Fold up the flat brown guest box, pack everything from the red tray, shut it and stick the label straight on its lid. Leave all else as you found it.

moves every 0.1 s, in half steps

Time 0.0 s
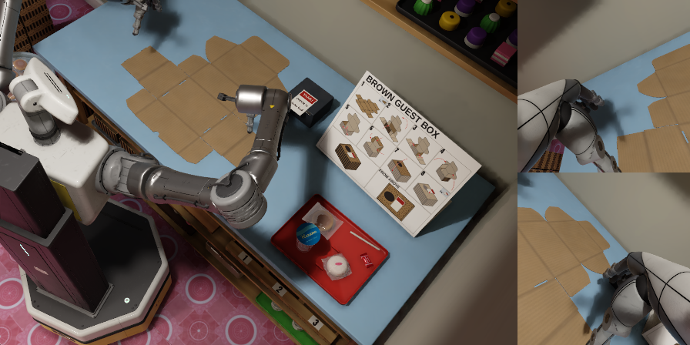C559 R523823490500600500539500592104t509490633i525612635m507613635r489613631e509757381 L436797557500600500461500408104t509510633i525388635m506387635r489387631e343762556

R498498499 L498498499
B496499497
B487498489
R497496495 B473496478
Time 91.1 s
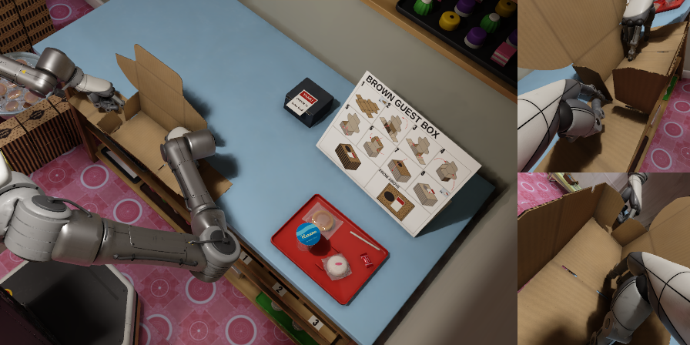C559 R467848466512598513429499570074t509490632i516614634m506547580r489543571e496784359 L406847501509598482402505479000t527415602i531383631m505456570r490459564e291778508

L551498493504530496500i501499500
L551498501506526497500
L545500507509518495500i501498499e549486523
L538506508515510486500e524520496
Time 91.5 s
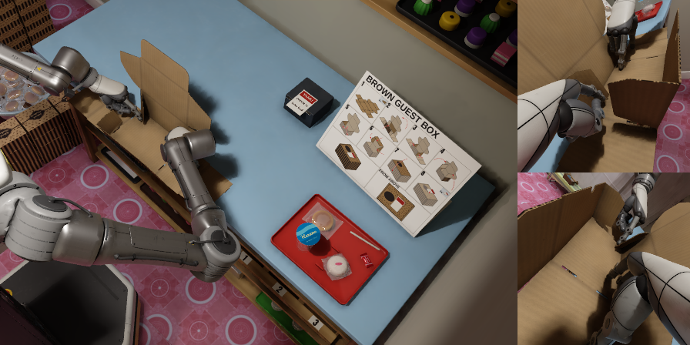C559 R467848467512598513429499571074t509490632i516613634m506547580r489543571e496784359 L416847501509598485400509497000t527415602i531383632m505456570r490459564e302775513

Ri500496502 L532510508519504479500e502552473
L517508503515500483500e495544474
Li500498500e497520489
Ri500496501 L501500499i499499500
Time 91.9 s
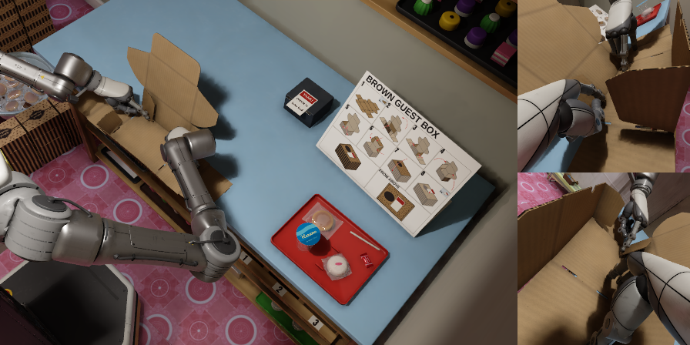C559 R467848466512598513429499571073t509490632i516612634m506547580r489543571e496784359 L421849502519598494402519500000t527415602i532381631m505456570r490459564e301782510

Ri500496501
Li499499499
Ri500495501 Li499500500
Ri500494502
Ri501493502
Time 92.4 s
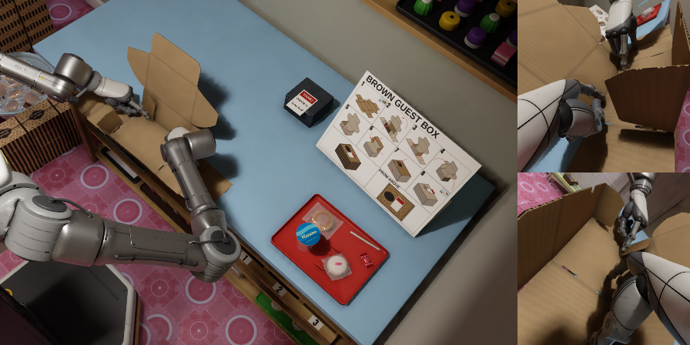C559 R467848466511598513429499571073t509490632i516612634m506547580r489543571e496784359 L421849502519598494402519500000t527415602i531380631m505456570r490459564e301783509

Ri501492502
Ri501492502
Ri501491502 Li499501500
Ri501491503
Ri501490503
Ri501489503
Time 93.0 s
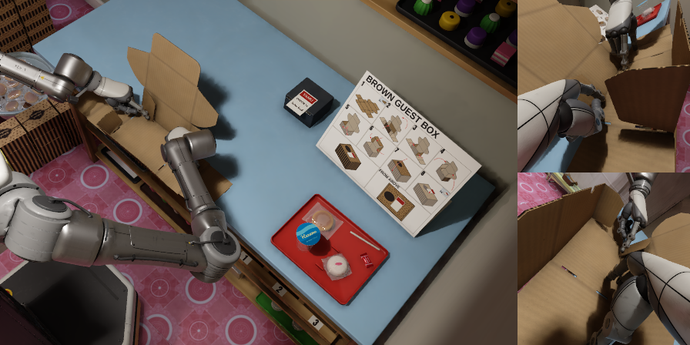C559 R467848467511598514429498571072t509490632i516609635m506547580r489543571e496784359 L421849502519598494402519500000t527415602i531382631m505456570r490459564e301783509

Ri501490502
Ri501491502
Ri501492502
hold
Li500499500
L499498499
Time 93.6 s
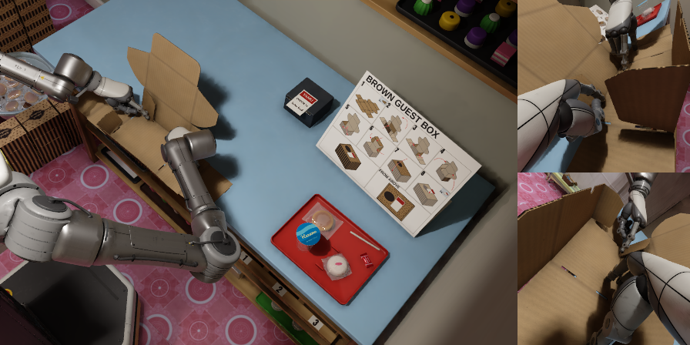C559 R467848467511598514429498571072t509490632i516608636m506547580r489543571e496784359 L421849502519598494402519500000t527415602i531382631m505456570r490459564e301783509

Ri501493501 L490494495496498507500
L479490492488496514500
Ri502494501 L473488492484496515500
L472490491485496514500
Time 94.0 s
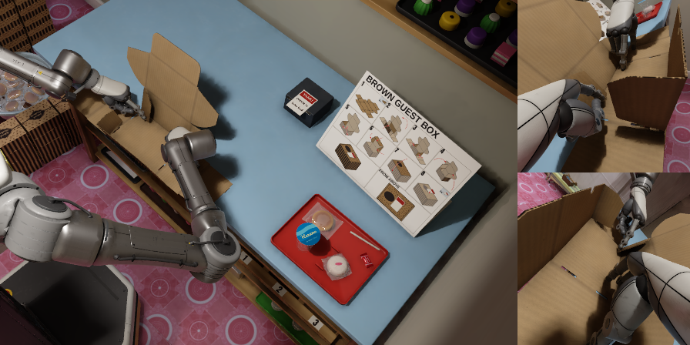C559 R467848467511598514429498571072t509490632i516608635m506547580r489543571e496784359 L417848501512598488401512497000t527415602i531381631m505456570r490459564e301777512

Ri502492502 L463494491490488510500i501500500
Ri501491502 L456498492493480504500
Ri501490503 L458500496496476501500
Ri501489503 L463502502497478503500
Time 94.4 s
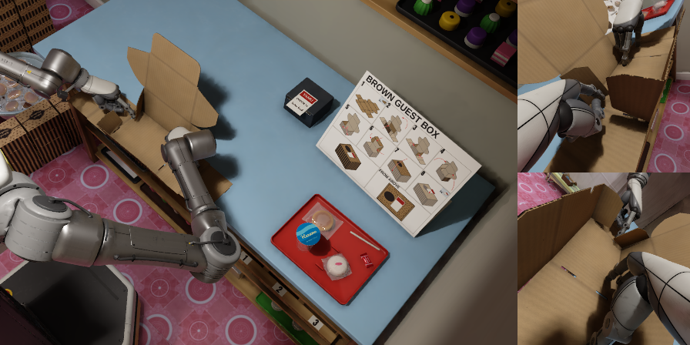C559 R467848467511598514429498571072t509490632i516608635m506547580r489543571e496784359 L408847500510598483402508484000t527415602i532381631m505456570r490459564e293778509

Ri501490502 L473502506496482504500i499500500
L480500508494488506500
L486496511491494508500
Ri501491502 L490494515490496510500
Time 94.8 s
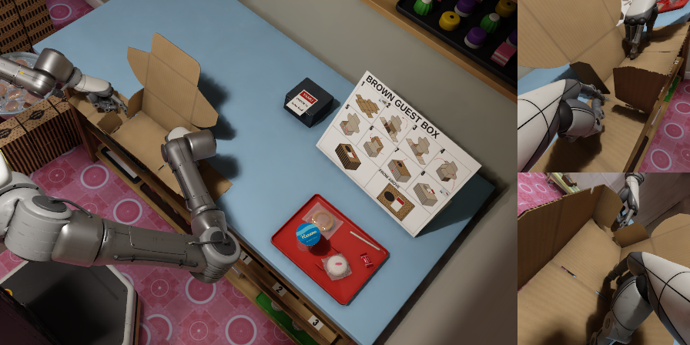C559 R467848467511598514429497571071t509489632i516607635m506547580r489543571e496784358 L403847502508598480403503474000t527415602i531381631m505456570r490459564e289777508

L495496510493498507500
hold
hold
hold
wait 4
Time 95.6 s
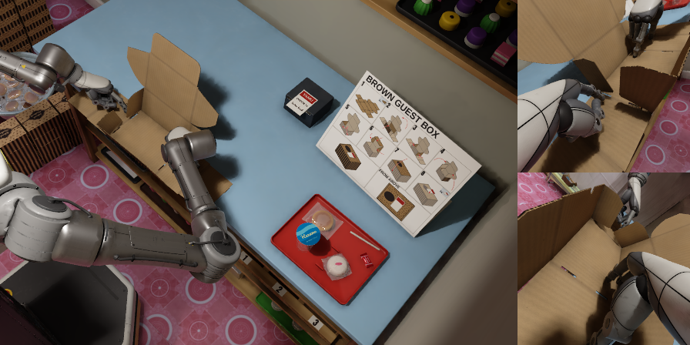C559 R467848467510598514429497571071t509489632i516607636m506547580r489543571e496784358 L402847503505597477404499473000t527415602i531381631m505456570r490459564e290774510

L508488526492512497500
L514478553483524491500
L517472564483526485500
L514472558486522483500e539438532
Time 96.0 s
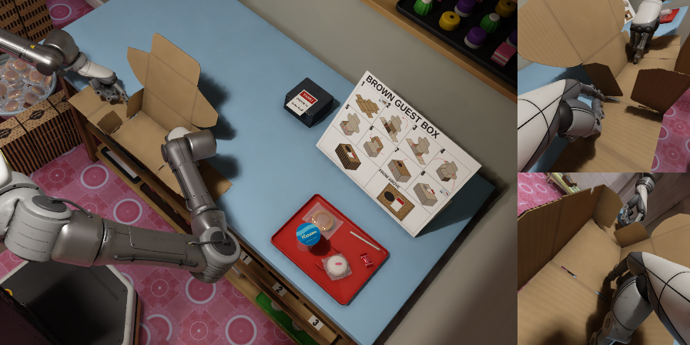C559 R467848467510598514429497571071t509490632i516607636m506547580r489543571e496784358 L405844511507594467401503487000t527415602i531381631m505456570r490459564e296760518

L521482554485520481500e535500511
L538494546481520480500
L553506538479522478500
L560512529479524478500
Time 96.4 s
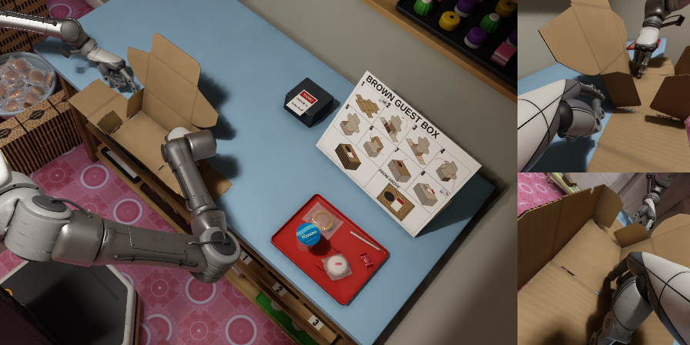C559 R467848467510598514429497571071t509490632i516607636m506547580r489543571e496784358 L412842521515588454401517500000t527415602i531381631m505456570r490459564e306768518

L558512506479526481500
L551508482479526481500
L529502470486520485500
L501494469
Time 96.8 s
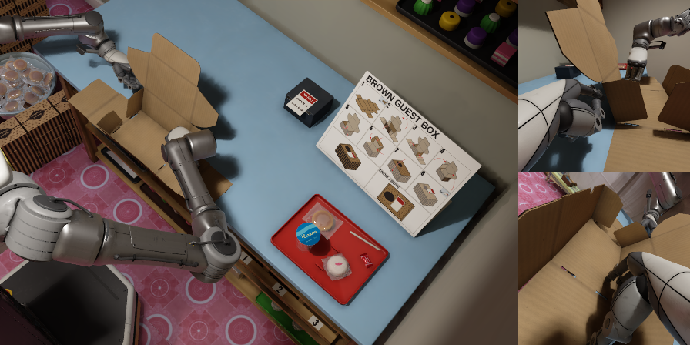C559 R467848467510598514429497571071t509490632i517607636m506547580r489543571e496784358 L422844519516578439406531514000t527415602i531381631m505456570r490459564e322781514

L486490477
L486492485e484492504
L490496487e491494503
L490496487e490496501
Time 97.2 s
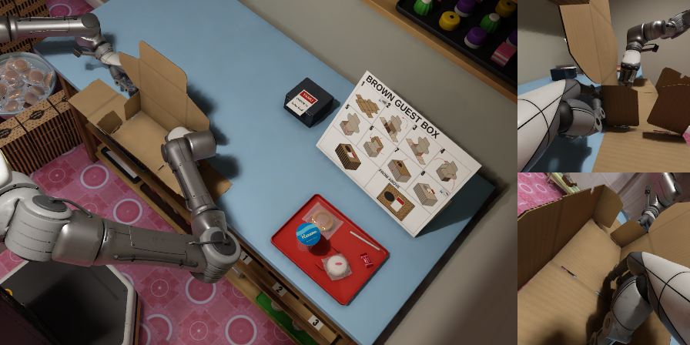C559 R467848467510598514429497571071t509490632i516607636m506547580r489543571e496784358 L420843515516578440406531515000t527415602i530381631m505456570r490459564e318780514

L490496487
L493496490i501501500
L495498491
L497498494
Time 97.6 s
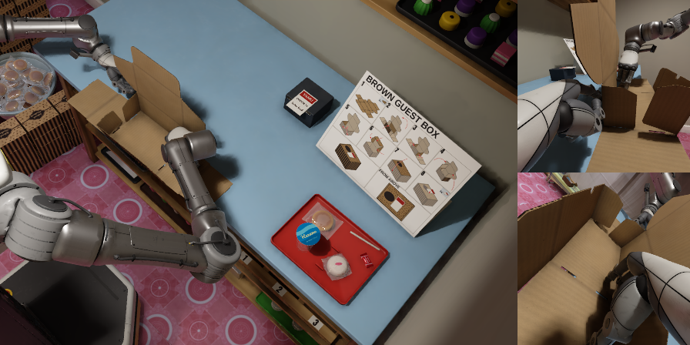C559 R467848467511598515429497570071t509490632i517607636m506547580r489543571e496784358 L418842513516578439406531514000t527415602i529380631m505456570r490459564e315779514

Li503502501
hold
L501498499
Rr500501500 L503498500i503502500
L504500502
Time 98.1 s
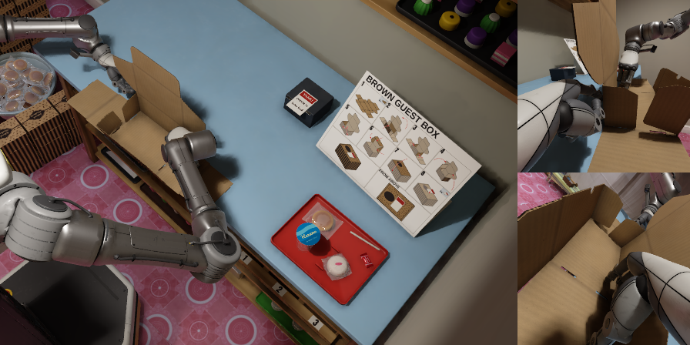C559 R467848467511598515429497570071t509490632i517607636m506547580r489544571e496784358 L418842514516578439406531514000t527415602i531382631m505456570r490459564e315779514

L504500504i503501500
Ri501491502 L504498504
L504498504i501501501
L506500503
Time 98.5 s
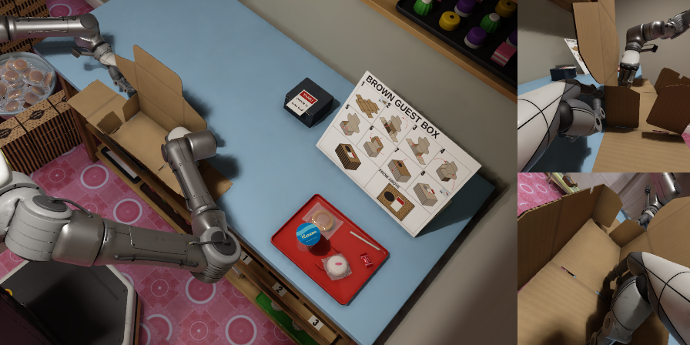C559 R467848467510598515429497570071t509490632i517607636m506547580r489544571e496784358 L419842515516578439406531515000t527415602i533382631m505456570r490459564e317779514

L507502504i499500500
Rr500499500 L490504515504496493500i498499500
L464508532510488485500
Ri501492502 L437510518515482481500
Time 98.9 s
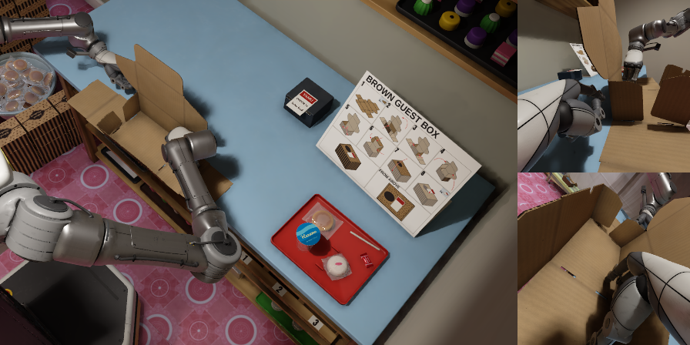C559 R467848467510598515429497570071t509490632i517607636m506547580r489543571e496784358 L415844520525579444408537511000t527415602i531381631m505456570r490459564e313781513

L423510482518484478500e389506470
Ri500492501 L419508453519486476500e379504460
Ri500493501 L424510434519486476500e383508449
Ri500494501 L430512423519486476500
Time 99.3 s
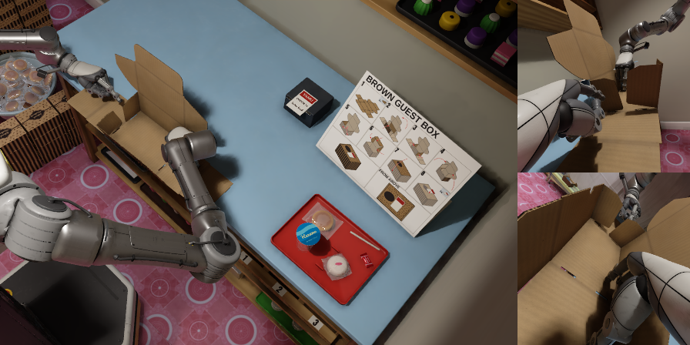C559 R467848467510598515429497570071t509490632i517606636m506547580r489543571e496784358 L400846510544580460414551508000t527415602i531381632m505456570r490459564e288782505

L439512418520486478500
L444512412520484481500
L450512410517482483500e417518419
L456508407517480486500e426514419
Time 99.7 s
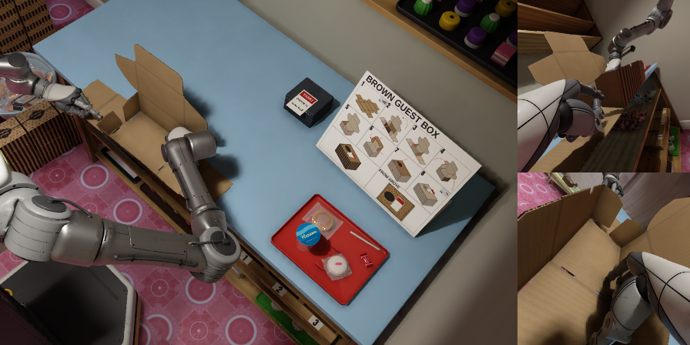C559 R467848467510598514429497570070t509490632i517607636m506547580r489543571e496784359 L388849493558578478420560505000t527415602i531381632m505456570r490459564e268785489

Ri500493502 L467504404517478489500e436512420
Ri500492502 L495500411517476492500e463508449
L532492423517476495500
Ri501494501 L544488456513482496500
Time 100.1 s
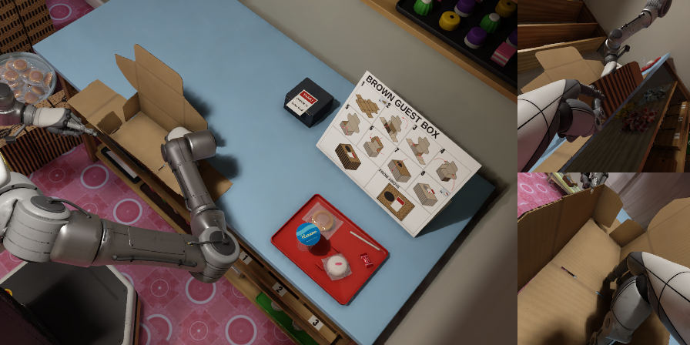C559 R467848467511598514429497570070t509490632i516606636m506547580r489543571e496784359 L390848477564577498423564500000t527415602i531381632m505456570r490459564e260785481

Ri501495501 L533488497
Ri501496501 L518492513500498500500
L510494510
L507496507
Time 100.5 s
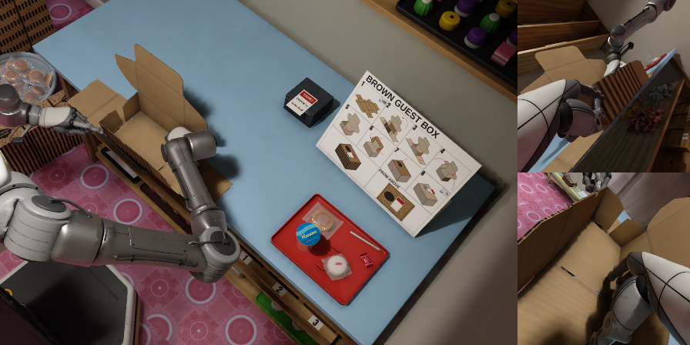C559 R467848467511598514429497570070t509490632i517606636m506547580r489543571e496784359 L394846479564577501423564499000t527415602i531381632m505456570r490459564e264784486

L508496509
Ri500496501 L510496510
Ri500497501 L510496510i500499499
Ri500497500 Li500498499
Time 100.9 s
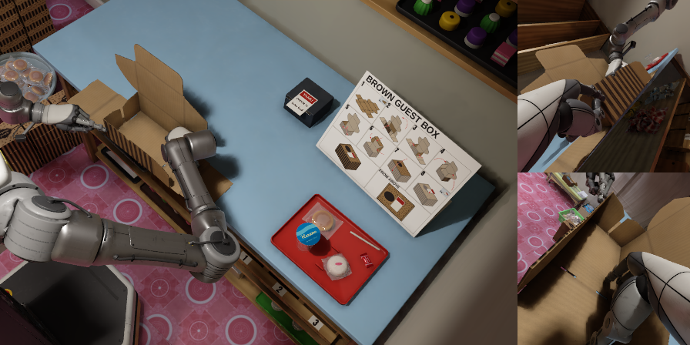C559 R467848467511598514429498570070t509491633i516607636m506547580r489543571e496784359 L395846481564577500423564499000t527415602i531382631m505456570r490459564e266784488

Ri501498500 Li500499499
Ri501499500
Ri501502499
Ri501503499
Ri501504499 L499500496
Ri500505498 L496500493
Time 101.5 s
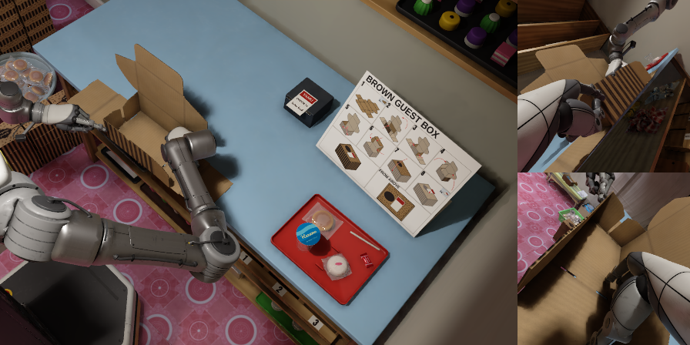C559 R467848467511598514429498571070t509490633i517606636m506547580r489543571e496784359 L395846481564577500423564499000t527415602i531381631m505456570r490459564e266784488

Ri500506498 L495500491
Ri500507498 L496500493
Ri500508498 L496500493i500501500
Ri500508497 L495500491
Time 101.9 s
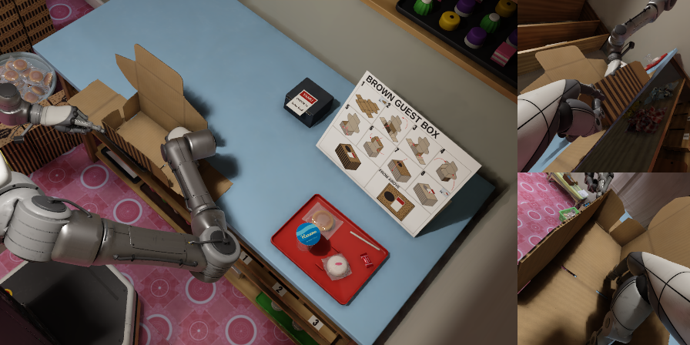C559 R467848466511598513429499571072t509491633i516611635m506547580r489543571e496784359 L394846480564577500423564499000t527415602i531382631m505456570r490459564e265784487

L495502491
Ri501505498
L499500496
hold
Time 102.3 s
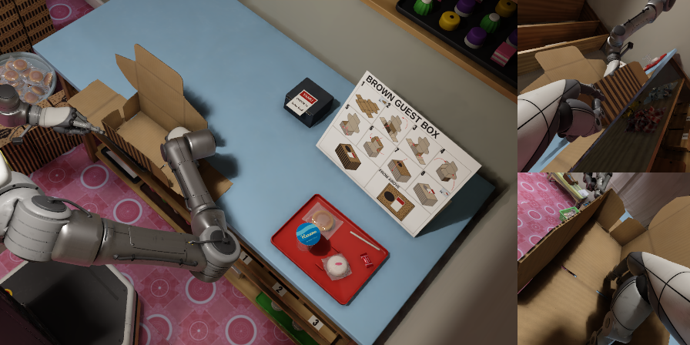C559 R467848466512598513429499571071t509491633i516611635m506547580r489543571e496784359 L393847479564577500423564499000t527415602i531382631m505456570r490459564e264784486

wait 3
Ri500506498
hold
hold
L491502484509488497500e483522464
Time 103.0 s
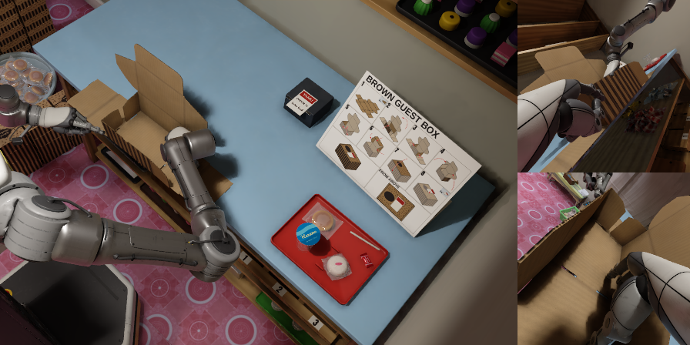C559 R467848466512598513429499571074t509491633i516617633m506547580r489543571e496784359 L393847479564577500423564499000t527415602i531382631m505456570r490459564e264784486

Ri501500500 L482504473517474492500e465542423
Ri501499501 L475504474519468491500e458554391
Ri500498501 L475500485519468488500e460558364
Ri500497501 L472504502517468486500
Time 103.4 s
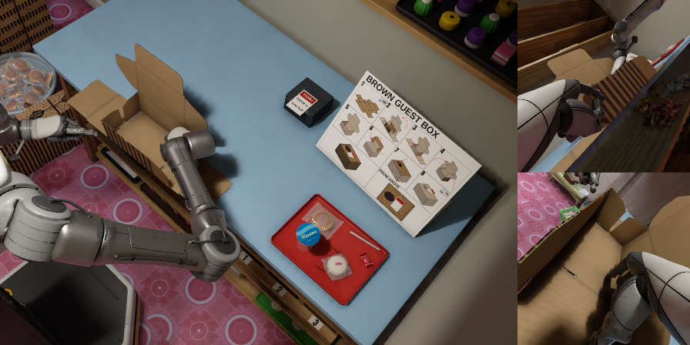C559 R467848466512598513429499571074t509491633i517616633m506547580r489543571e496784359 L389847476567571522429570492000t527415602i531382631m505456570r490459564e256794465

Ri500497501 L470508515516468485500e484564314
Ri500496501 L470514523515472483500e502554339
L475514526512476483500e512532414
Ri500496501 L482516528510478479500e514516492
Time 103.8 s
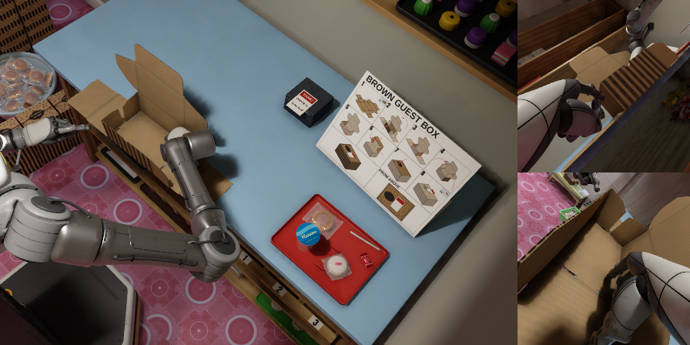C559 R467848466512598513429499570072t509491633i516613634m506547580r489543571e496784359 L383849481568560542439578486000t527415602i531382631m505456570r490459564e255803437

Ri500497501 L483526535513478473500
L483536538515478469500
L486542535515480469500
L488548531515484469500
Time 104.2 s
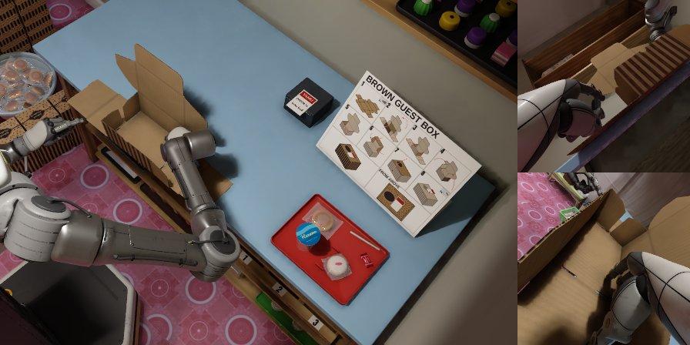C559 R467848466512598513429499570073t509491633i516612634m506547580r489543571e496784359 L379855490571541557459590486000t527415602i531382631m505456570r490459564e261808443

Ri500497501 L488552528515484469500
Ri500496501 L487554527515484469500
Ri500494502 L488556525516484468500
Ri500493502 L491558525516484468500
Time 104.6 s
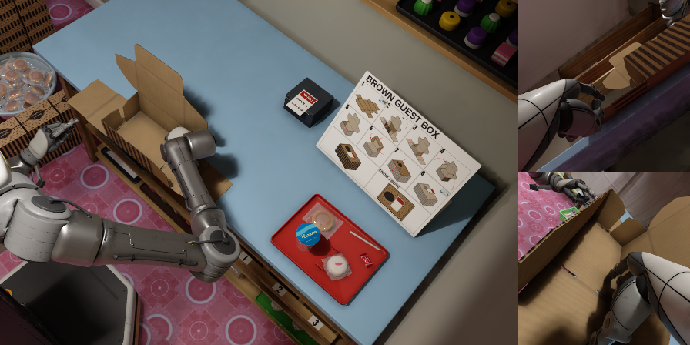C559 R467848466512598513429499570072t509491633i516612634m506547580r489543571e496784359 L376866496571518568483598493000t527415602i531382631m505456570r490459564e277819444

Ri501492502 L495558527515484469500
Ri501492502 L497546523511486476500
Ri501491502 L501522513505492487500
Ri501491502
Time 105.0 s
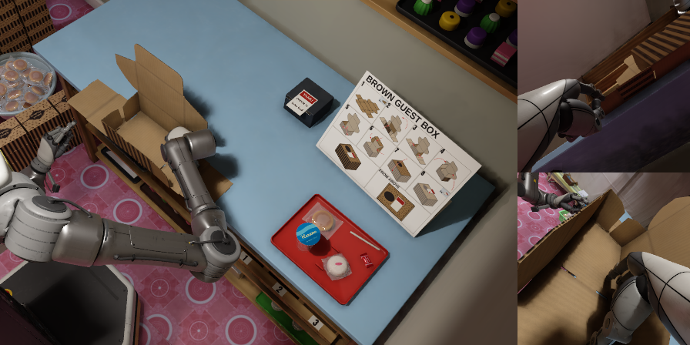C559 R467848467511598514429498571072t509490632i516610635m506547580r489543571e496784359 L374874500567500574500600500000t527415602i531382631m505456570r490459564e299828444

Ri501490503
Ri501490503
Ri501489503
Lt500501501
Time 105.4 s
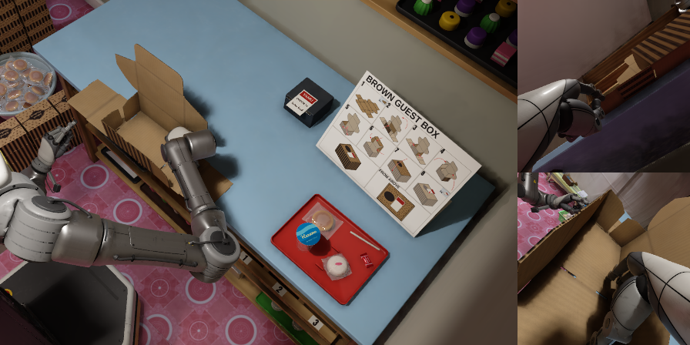C559 R467848467511598514429498571071t509490632i516608636m506547580r489543571e496784359 L375874500567500574500600500000t527415602i531382631m505456570r490459564e299828444

Lt497512514i498501502m500501505r500501503
Ri501491502 Lt491537529i496504503m500494535r499504521
Ri501492502 Lt486565532i494508504m500467558r498480557
Ri501493501 Lt486572520i496505503m501433556r497442563
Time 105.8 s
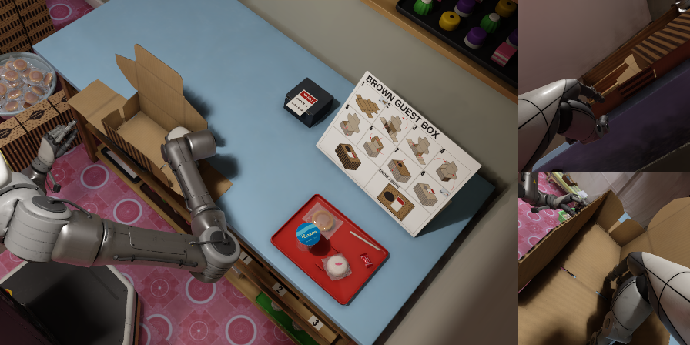C559 R467848467511598514429498571071t509490632i516607636m506547580r489543571e496784359 L375874500567500574500600500015t519449630i527386634m505451606r489463591e299828444

Lt490559503m501439529r500428541
Ri501494501 Lt495535496i499500500m501464506r501454511
Lm501487499r502482499
Ri501493502 Lr500490498
